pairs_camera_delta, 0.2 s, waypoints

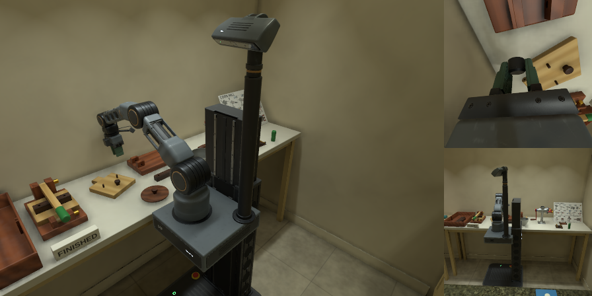R -540 23 1354, 11 89 45, 71 25 -66, 27. Base. Camera 745, 2 -90 -44

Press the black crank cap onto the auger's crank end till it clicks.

position x=+44 y=-20 z=+20 rotation rx=+4.0 ry=+1.3 rz=-5.8 grip=-27 | base forward=+0 left=+0 turn_left=+0.0
